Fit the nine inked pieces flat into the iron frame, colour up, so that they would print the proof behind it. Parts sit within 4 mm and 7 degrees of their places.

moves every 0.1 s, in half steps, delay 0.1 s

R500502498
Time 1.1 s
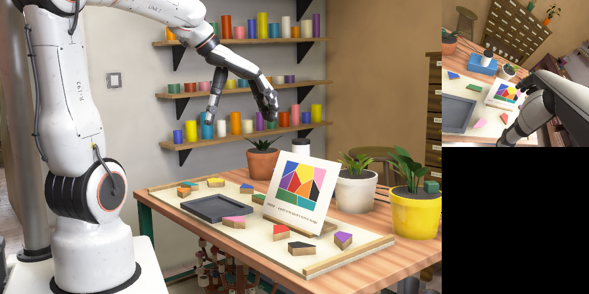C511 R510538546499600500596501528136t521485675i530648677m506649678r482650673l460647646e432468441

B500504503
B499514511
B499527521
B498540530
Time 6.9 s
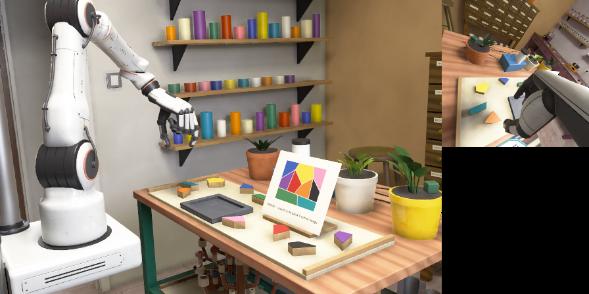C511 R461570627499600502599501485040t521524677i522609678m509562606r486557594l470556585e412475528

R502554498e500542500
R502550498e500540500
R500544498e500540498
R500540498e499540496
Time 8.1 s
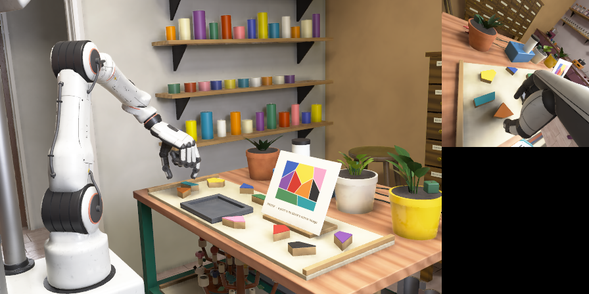C511 R461599626500600502599501485040t521524677i522609678m509562606r486557594l470556585e412502529

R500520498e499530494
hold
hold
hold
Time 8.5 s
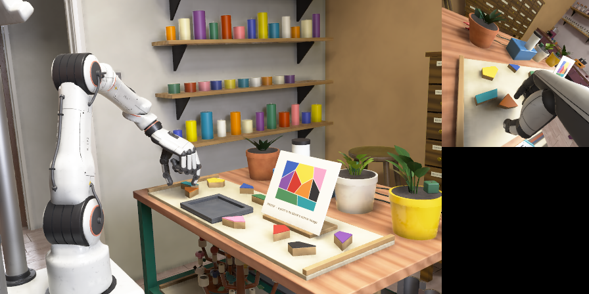C511 R461602627500600502599501485040t521524677i522609678m509562606r486557594l470556585e412506528

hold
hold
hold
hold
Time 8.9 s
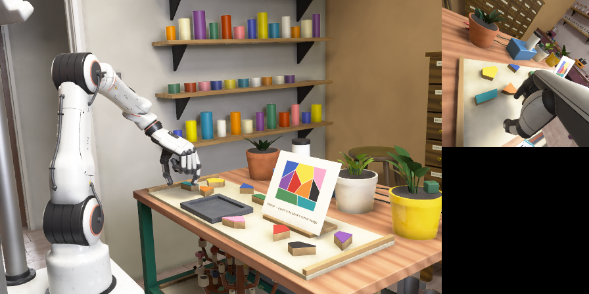C511 R461603626499600502599501485040t521524677i522609678m509562606r486557594l470556585e412506528

R508500498
R518498500500502500500
R544496503500506500500
R566498504500510498500
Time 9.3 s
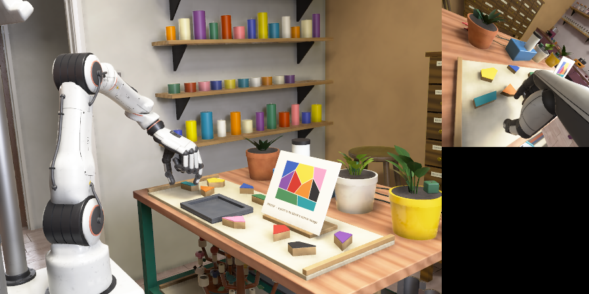C511 R466602627500600502599501483040t521524677i522609678m509562606r486557594l470556585e413507530

R577500506498512498500
R573502505498510498500
R552502503500506498500
R527500500502504498500
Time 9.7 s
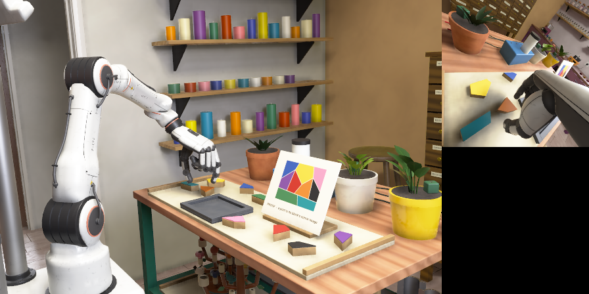C511 R480602628500600500597500476041t521524677i522609678m509562606r486557594l470556585e418509536

hold
R502500498
hold
hold
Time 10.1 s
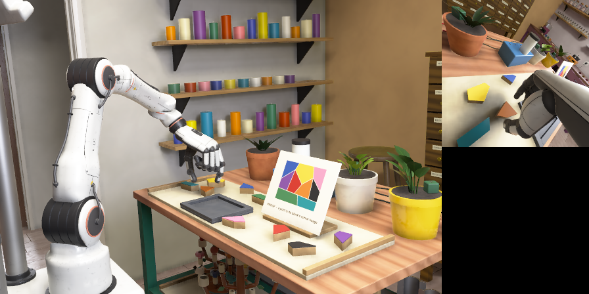C511 R482602629501600501597500475041t521524677i522609678m509562606r486557594l470556585e418509537

hold
R500506498500500502500t500506500i500495500
R500514498498498502500
R500522498
R500526498t500505500i500495500
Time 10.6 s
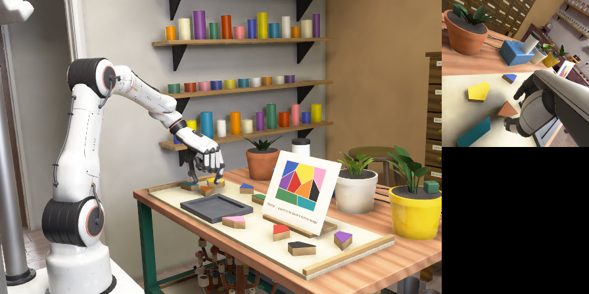C511 R482604629500600500597500476033t522529677i522605678m509562606r486557594l470556585e418510538

R500526498
R500524498t500504500i500495500
R499520496t500504500i499495500
R500514498t500504500i499495500
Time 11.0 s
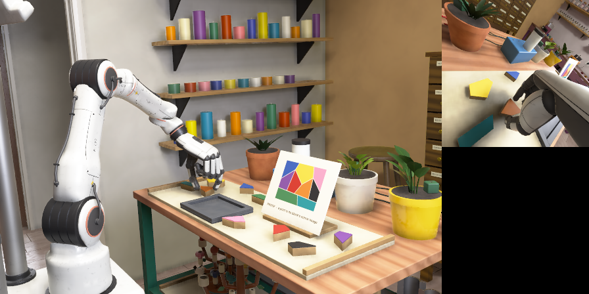C511 R481609629500600500597500476026t521534677i522600678m509562606r486557594l470556585e419510539

R500506498t500504500i499495500
Rt500504500i500495500
Rt500504500i500494500
Rt500502499i500496499m500500499l500500499
Rt500506498i501493498m500500496r500500497l500500497
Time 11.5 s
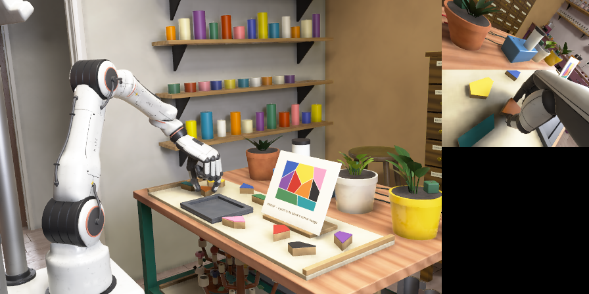C511 R481610629500600500597500476021t521537677i521596679m509562606r486557594l470556585e419510539

Rt500508498i501491498m500499495r500500496l501500496
Rt501509498m500500495r500500496
R500498498t501510498i501492498m500500495r500500496l501501496
R499486496500498500500i501491498m500500495r500500496
